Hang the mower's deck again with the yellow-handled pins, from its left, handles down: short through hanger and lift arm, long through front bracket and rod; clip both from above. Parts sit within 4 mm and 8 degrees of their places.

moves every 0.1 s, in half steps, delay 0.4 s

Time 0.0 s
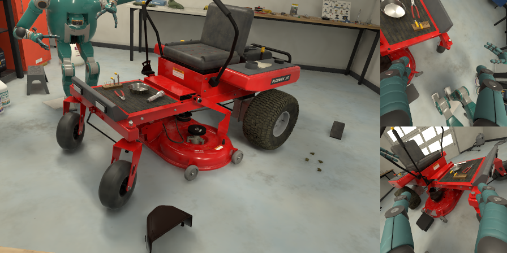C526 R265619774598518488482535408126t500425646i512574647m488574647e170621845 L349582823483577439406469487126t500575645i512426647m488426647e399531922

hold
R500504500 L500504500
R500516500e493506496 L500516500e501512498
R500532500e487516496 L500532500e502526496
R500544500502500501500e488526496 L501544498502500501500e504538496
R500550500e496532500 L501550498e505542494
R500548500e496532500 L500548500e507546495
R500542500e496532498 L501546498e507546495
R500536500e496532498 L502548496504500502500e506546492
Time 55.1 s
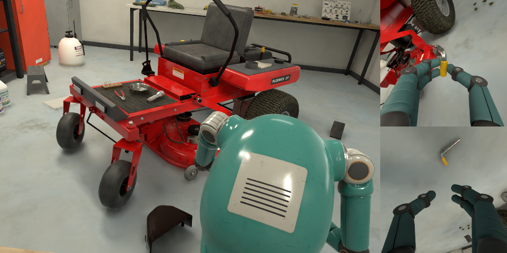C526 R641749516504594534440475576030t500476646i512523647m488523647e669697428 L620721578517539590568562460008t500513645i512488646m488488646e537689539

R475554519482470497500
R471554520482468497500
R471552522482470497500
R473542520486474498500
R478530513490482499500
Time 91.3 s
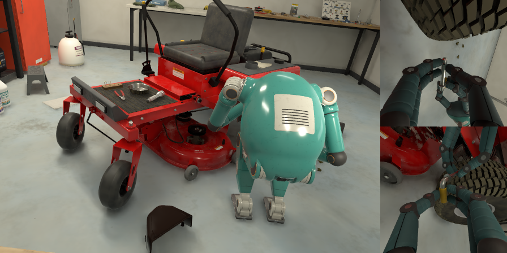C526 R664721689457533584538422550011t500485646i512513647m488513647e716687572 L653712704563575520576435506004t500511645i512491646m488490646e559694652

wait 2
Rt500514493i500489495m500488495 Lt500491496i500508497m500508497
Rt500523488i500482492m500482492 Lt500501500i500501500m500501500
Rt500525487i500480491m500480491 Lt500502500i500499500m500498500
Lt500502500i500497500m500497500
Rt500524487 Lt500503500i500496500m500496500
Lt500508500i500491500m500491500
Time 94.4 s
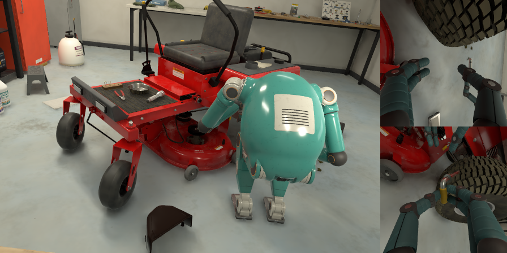C526 R666722688458535584537422551008t500487645i512512646m488512646e716687571 L630716706558575531581443486055t500537645i512465647m488464647e544693642

R514496487497504494500 L446538496530504521500
R516494488497506494500 L454534493530504521500
R515496490497506494500 L457530491529504522500
R516498491497504494500 L459526492528504524500
R515502492497504494500 L461520493525504525500
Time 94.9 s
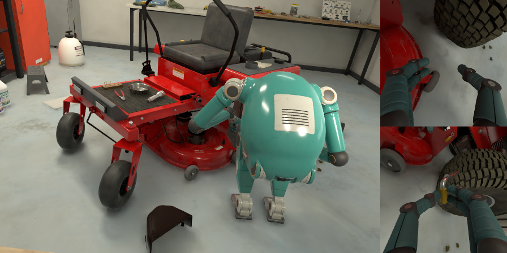C526 R671723685463541583533422553008t500487645i512512646m488512646e716685567 L612728707548573549587465466055t500537645i512465647m488464647e529688630

R516504495497504494500 L463514493525504525500
R518504496495504493500 L464512494524504527500e498498465
R522508496494502490500 L463510496522506528500
R531516494493502487500 L462508498522506528500
R530516496492502489500 L464506499522504528500
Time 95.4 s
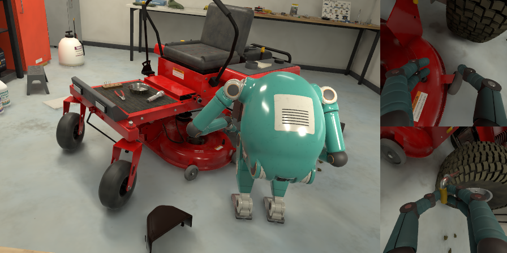C526 R675723682469546583531422554008t500487645i512512646m488512646e712683562 L600735706535567565590495456055t500537645i512465647m488464647e526688617

L466504500521504529500
L466502500520504531500
L466502500518504530500
L465500502517504532500e502498483
L465500502516504534500e501498485
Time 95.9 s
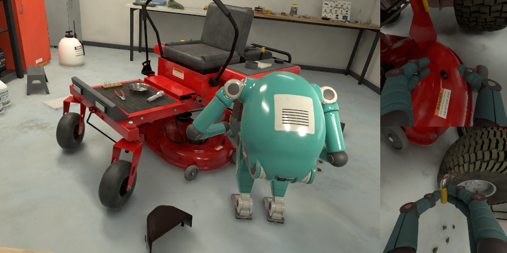C526 R682726681475553581525423559008t500487645i512512646m488512646e711682561 L590737705522559577584528454055t500537645i512465647m488464647e526687608

L466500500516504534500e504500484
L468498501514502533500
L468498501511500533500
L467498503511500535500
L471498503509502530500
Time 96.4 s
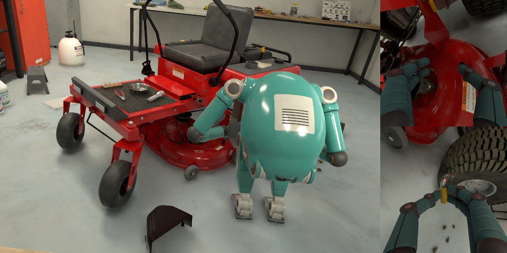C526 R682726681475553581525423559008t500487645i512512646m488512646e711682562 L580737706509551586569559458055t500537645i512465647m488464647e527687602

L478498502507500524500
L486498501505500516500
hold
hold
hold
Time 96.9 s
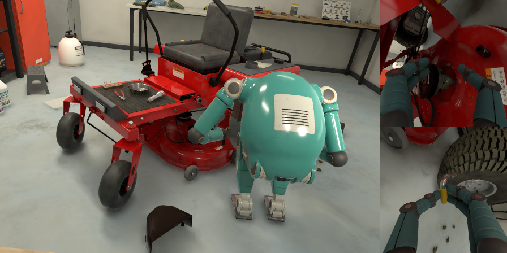C526 R682726681475553581525423559008t500487645i512512646m488512646e711682562 L571736706496542591547581464055t500537645i512465647m488464647e528687599

B501502503
B503506512
B507512524
B510519536
B512525546
B514530554
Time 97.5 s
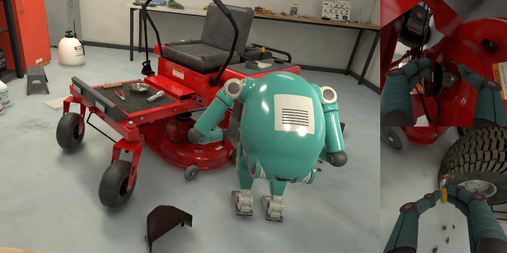C526 R681726682475553581525423559008t500487645i512512646m488512646e711682562 L569736706494541591543583466055t500537645i512465647m488464647e528687598

B516533560
B517534564
B517535565
B516534562
B514531558
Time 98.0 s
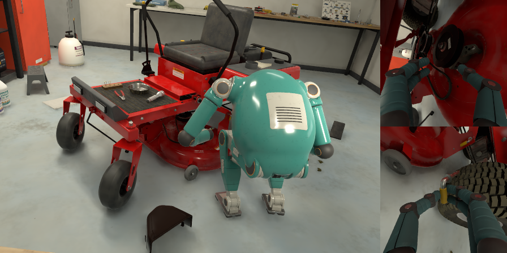C526 R650726695462553575515423562008t500487645i512512646m488512646e701682579 L535736700479541589548583473055t500537645i512465647m488464647e515687589

B513527552
B511522542
B508516531
B505510519
hold
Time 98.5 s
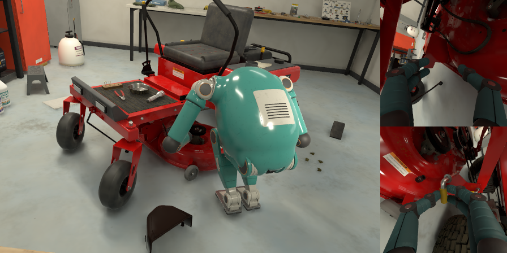C526 R603726704445554564500423564008t500487645i512512646m488512646e679682604 L490736682459541581553583485055t500537645i512465647m488464647e496687569

hold
hold
hold
hold
L466524499506490508500
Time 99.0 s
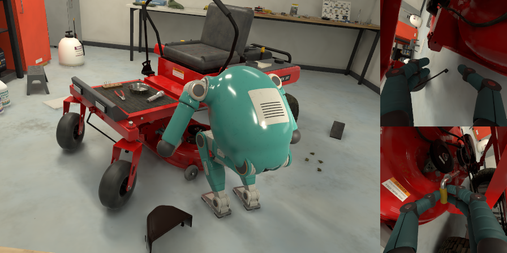C526 R586726705440554560494423563008t500487645i512512646m488512646e668682613 L475736674452541578554583490055t500537645i512465647m488464647e490687559

L431548498509478518500e538528525
L420554498509472521500e532532544
L416548500506472520500
L413540503499470517500
L407530504492468513500
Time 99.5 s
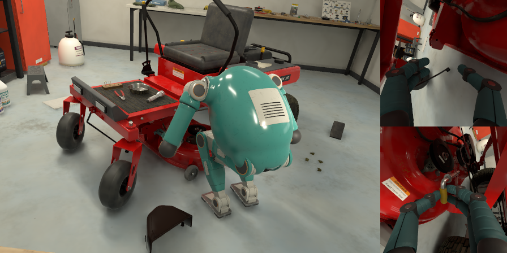C526 R586726705440553560495423563008t500487645i512512646m488512646e668682612 L470739674446536576551586495055t500537645i512465647m488464647e492689560

L409516507487470506500
L411502511484470498500
L416488510482472491500
L419480508480476484500e470496539
L413482503485482481500e456488531
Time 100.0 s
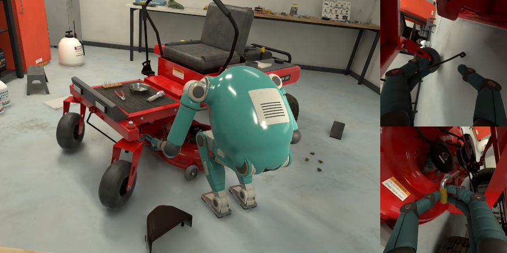C526 R586726705440553560494423563008t500487645i512512646m488512646e668682613 L445750674422526558536593507055t500537645i512465647m488464647e497696575

L406492495495486482500e452484525
L404504485503490486500e452482518
L404514478508494490500
L407522473513496491500
L410528469516498492500
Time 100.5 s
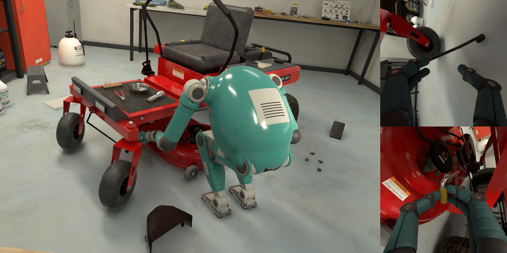C526 R586726705440553560495423563008t500487645i512512646m488512646e668682612 L421747675416542535545589502055t500537645i512465647m488464647e491696587

L410532466518500495500
L415532470518502498500
L437522496511502498500
L461508524
L477500530
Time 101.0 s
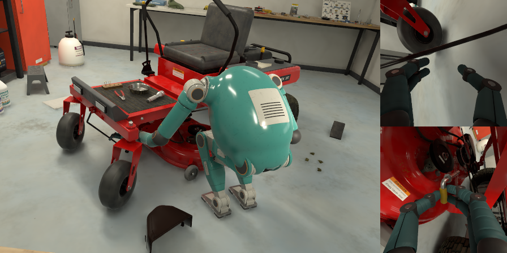C526 R586726705440553560495423563008t500487645i512512646m488512646e668682613 L395753668418545536553584514055t500537645i512465647m488464647e480692591

L485500524500502500500
L497500517
L503498512501502502500
L511494512502506503500
L515492516502508503500
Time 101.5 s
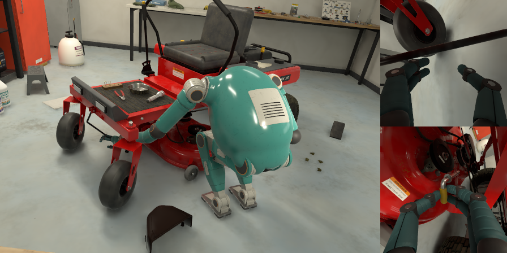C526 R586726705440553560494423563008t500487645i512512646m488512646e668682612 L382756670419544540554582519055t500537645i512465647m488464647e475688605

L518492517502508503500
L519490518501510504500
L520488520501510504500
L523484523502510503500
L524482522503512505500e500502481
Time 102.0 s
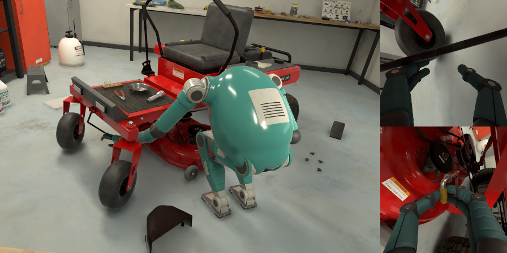C526 R586726705440553560495423563008t500487645i512512646m488512646e668682613 L384755674421541545553583518055t500537645i512465647m488464647e475688606

L524482522502514506500
L522480522502512506500i500499500
L520480520503512505500
L519480518502510503500
L515482516502510503500
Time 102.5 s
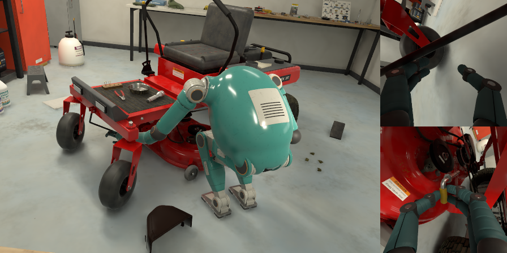C526 R586726705440553560495423563008t500487645i512512646m488512646e668682613 L390751680424537553551585514055t500537645i512465647m488464647e476689602

L512484514502508503500
L508488509502506503500
Rt500523488i500480490m500480490 L504492507
Li500498500
hold
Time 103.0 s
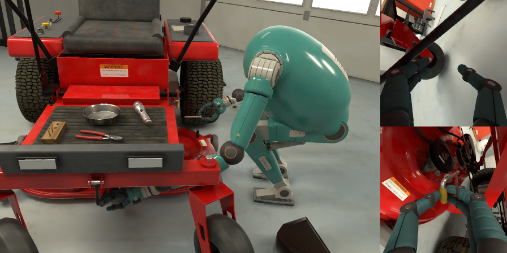C527 R529704677417553487445423533008t500487645i512512646m488512646e651661689 L433724511408533478520586547055t500537645i512465647m488464647e551668526

L500500500
hold
Li500497500
L497500501
L496500505 B500500502
L494500511498502499500 B500500504
L492500514 B500500505
L491500518500502500500 B500500506
L488500521500504500500 B500500507
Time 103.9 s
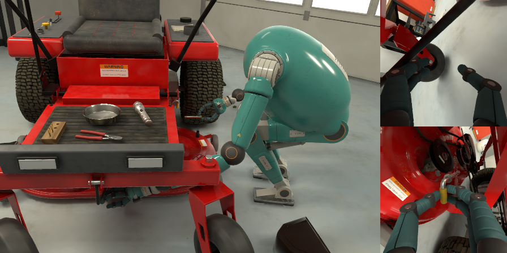C527 R529704677417553487445423533008t500487645i512512646m488512646e651661689 L432723512407532480520586547055t500537645i512465647m488464647e552668525

L486500525 B500500508
L484500528500504500500 B500500509
L483500532501506498500 B500500511
L482500534499506497500 B500500512
L480500537498506499500 B500500513
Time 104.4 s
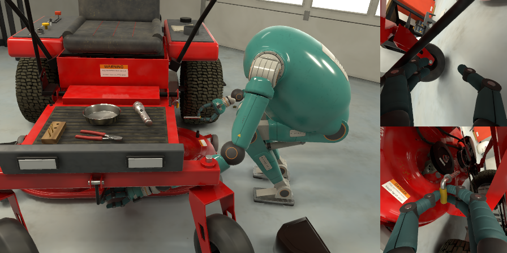C527 R527704675417553485445423532008t500487645i512512646m488512646e650661690 L432723513407532480519586546055t500537645i512464647m488464647e552669526

L478500541500506500500 B500500514
L479500543500506500500 B500500515
L478500543498506499500 B500500515
L477500544498506499500 B500501516
L477502547501508498500 B500501516
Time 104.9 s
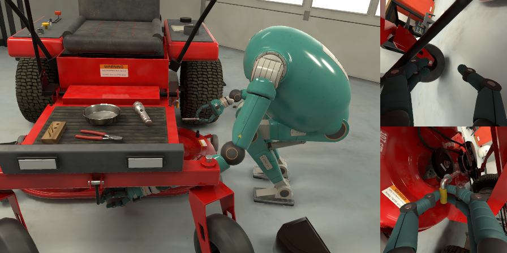C527 R525704671418553481443423529008t500487645i512512646m488512646e646661691 L432723513407532480520586546055t500537645i512464647m488464647e552669526

L476502548501508498500i500499501 B500500517
L475500548498508499500 B500500517
L474500552498508499500 B500500518
L474502552500508500500 B500500518
L474500550500508500500 B500500518
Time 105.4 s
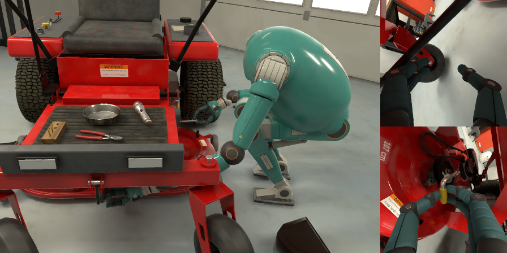C527 R522704664419553476442423526008t500487645i512512646m488512646e642661691 L432723513407532481520586547055t500537645i512464647m488464647e552669527

L474500547498506499500i500499499 B500500517
L474500550498506499500i500499499 B500500517
L475500551500508500500 B500501517
L477500547500508500500 B500501517
L477500542499506497500 B500500516
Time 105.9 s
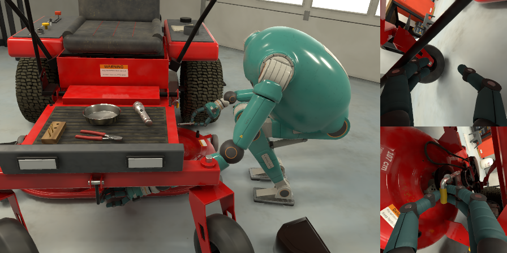C527 R518704657421553471440423522008t500487645i512512646m488512646e636661692 L432723514407532481520586546055t500537645i512464647m488464647e551668527

L478500543499506497500 B500500515
L477500543500506500500 B500500514
L479500539500506500500 B500500514
L481500536498506499500i500498500 B500500513
L483500532498504499500 B500500512
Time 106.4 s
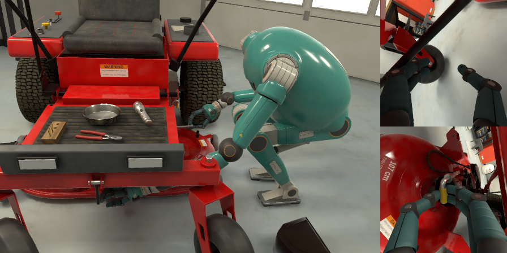C527 R516704650423553466439423518008t500487645i512512646m488512646e631661692 L432723514407532481520586546054t500537645i512466646m488464647e550666527

L485500529500504500500i500497500 B500500511
L486500527500504500500 B500500510
L487500523498504499500 B500500508
L488498521 B500500507
L490498518500502500500 B500500506
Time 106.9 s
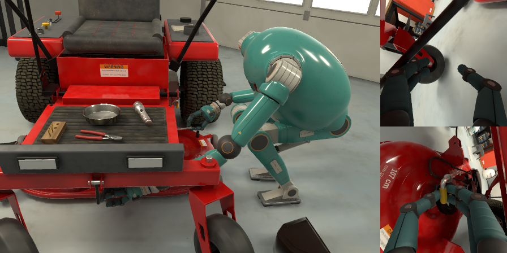C527 R514704644424553462438423515008t500487645i512512646m488512646e627661693 L431723514407532481520587546055t500537645i512465646m488464647e548663528

L493500512501502498500 B500501505
L494500508 B500501503
hold
Li500497501
L497498500
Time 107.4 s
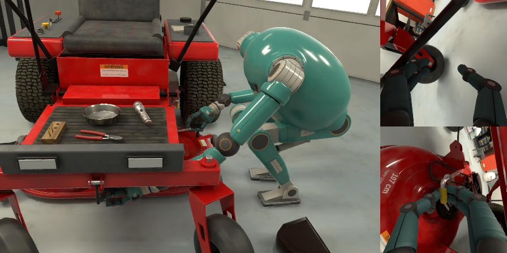C527 R513704640426553460438423513008t500487645i512512646m488512646e624661692 L431723515407531481520587546055t500537645i512465646m488464647e546661529

hold
hold
R498494521500490487500 L500500500500500500500i500498500
R493486539501482474500
R491482539502480470500
R488486529505480470500 Li500498499
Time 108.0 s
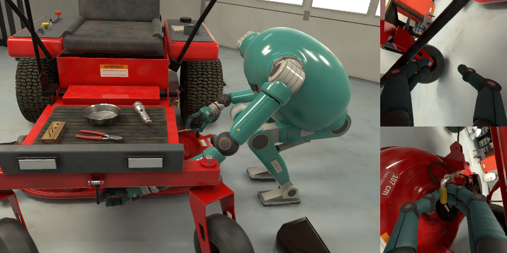C527 R513704639426553459438423513008t500487645i512512646m488512646e624661692 L431723515407532481520586546055t500537645i512464647m488464647e546661529

R481492513510482469500
R475498492516486472500
R466510456518492476500
R462520424518500481500
R462524408517504489500
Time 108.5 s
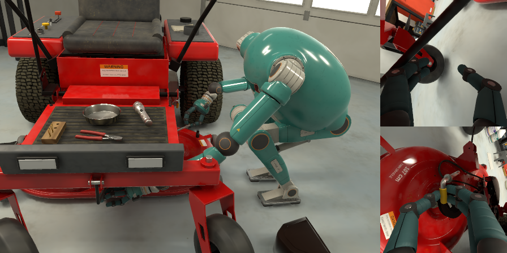C527 R511701648448570452420440499008t500487645i512512646m488512646e608657714 L431723515407532481520586547055t500537645i512464647m488464647e546661528

R467526406514508496500
R468528402511510499500
R470528402508510499500
R473528401507510501500
R473528401507510504500
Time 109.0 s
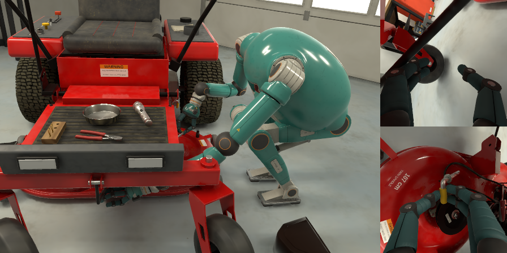C527 R501706631462585463411456490008t500487645i512512646m488512646e580669705 L431723515407532481520586547055t500537645i512465646m488464647e546661529

R471528405506510505500
R468530405505512507500
R464532409504514508500
R460532411501514511500 Li500498501
R453534416497514516500e471488426
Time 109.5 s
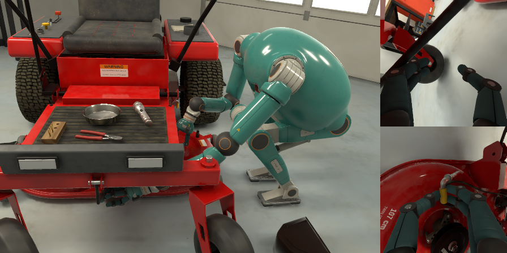C527 R493714605458587474411455495007t500487645i512512646m488512646e567679677 L431723515407532481520586547055t500537645i512465646m488464647e546661529

R446534428495514522500e472486437
R443532449491514529500e482488453 Li500498500
R444528473487512531500
R447522497483510533500
R453516512481506531500
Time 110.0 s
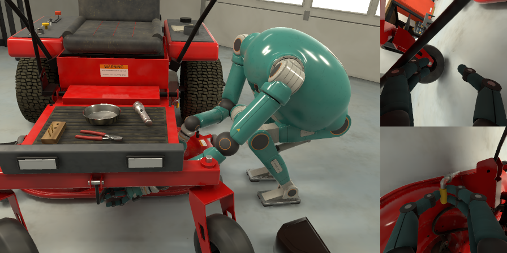C527 R481723581446582482416446506008t500487645i512512646m488512646e560678652 L431723515407532481520586547055t500537645i512464647m488464647e546661528

R462514523482504527500
R470510527485502524500
R479506524489500517500
R486504520492500512500 Li500498499
R491502514494500508500
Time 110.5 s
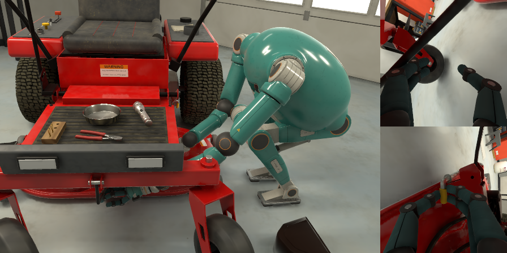C527 R466729577423560479436426521007t500487645i512512646m488512646e557676645 L431723515407532481520586547055t500537645i512464647m488464647e546661528

R494500508495500506500
R496500505
hold
hold
hold
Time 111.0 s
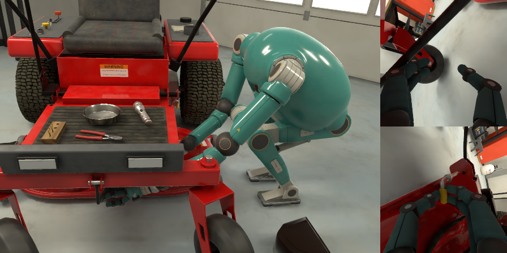C527 R461730582416548474446421528007t500487645i512512646m488512646e558677649 L431723515407532481520586547055t500537645i512465646m488464647e546661528

hold
Li500497501
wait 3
R489498504 L500496503500500500500
R476496506 L498494506503500500500
R472496508501500498500 L498494506
R476498506 L498494506503500500500
R486498504 L499496504
R496500502
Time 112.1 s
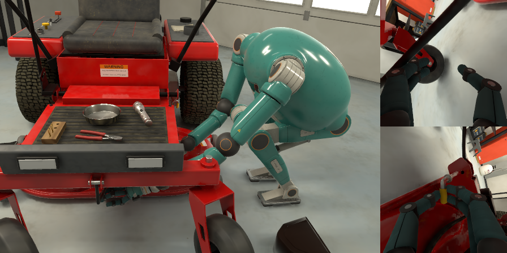C527 R459730582416547474447420528007t500487645i512512646m488512646e558677649 L432723515407532481520586547055t500537645i512464647m488464647e547661528

Li500497499
hold
hold
hold
hold
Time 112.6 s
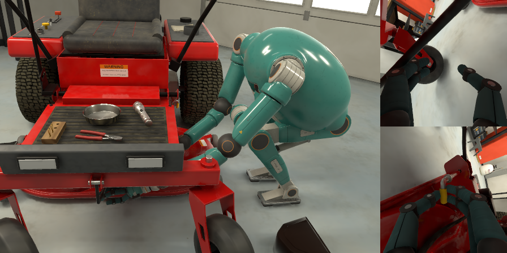C527 R455729584416548474446421528007t500487645i512512646m488512646e554676649 L431722516407532481520585549055t500537645i512465646m488464647e548662528

hold
R497498500498498499500
R494498500
R493498499 Li500496501
R491500498
R488500498
R488500498
R490500499e486496501
R490500499
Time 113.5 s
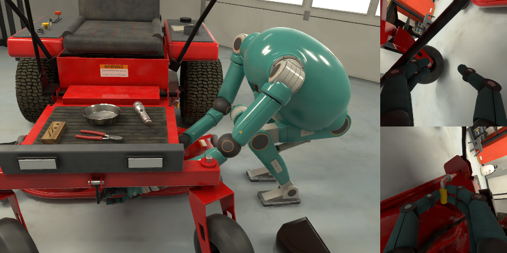C527 R454729584417548473445421528007t500487645i512512646m488512646e553676649 L431722516407532481520585549055t500537645i512465646m488464647e548662528

R487498500
R488498498 Li500498500
R490500499
R490500499
R488498498 Li500498499
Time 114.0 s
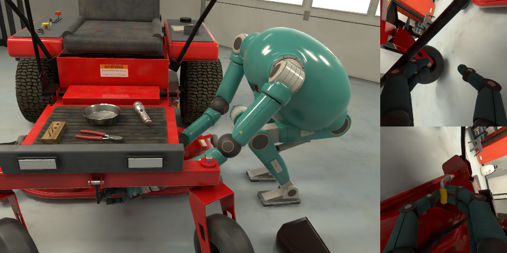C527 R451730583417548473445421528007t500487645i512512646m488512646e549675648 L431722516407532481520585549055t500537645i512464647m488464647e548662528

R488500498
R490500499
R490500499 L497498500500500500500
R488500498
R488500498
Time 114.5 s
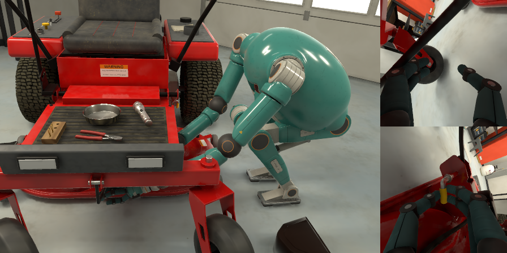C527 R448729583417548473445421528007t500487645i512512646m488512646e547673647 L431722516407532481520585549055t500537645i512464647m488464647e548662528

R488500498
R488500498
R488498498 Li500496501
R490498499
R490500499
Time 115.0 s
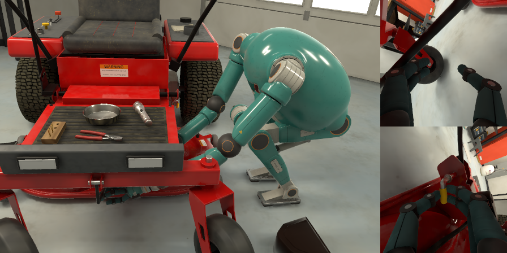C527 R445729583417548473445421528007t500487645i512512646m488512646e544672645 L431722516407532481519585549055t500537645i512465646m488464647e548662528

R490500499
R490498497
R488500498
R488500498
R488500498
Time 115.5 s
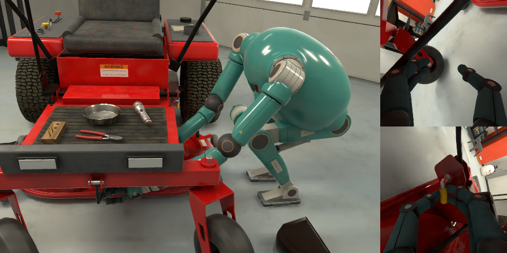C527 R442730582417548473445421528007t500487645i512512646m488512646e541670643 L431722516407532481519585549055t500537645i512465647m488464647e548662528

R490500499
R490500499
R488500498
R488500498
R490500499
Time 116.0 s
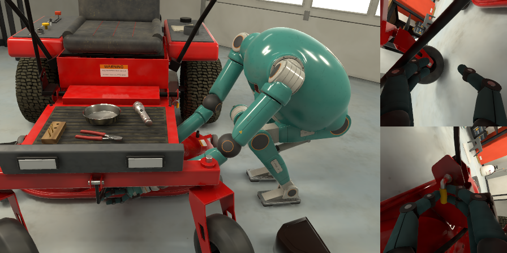C527 R439729582416548473446421528007t500487645i512512646m488512646e538668641 L431722516407532481519585549055t500537645i512465647m488464647e548662528

R491500498 Li500496499
R493498499
R500498500m500482492 L500500500500500500500
hold
hold
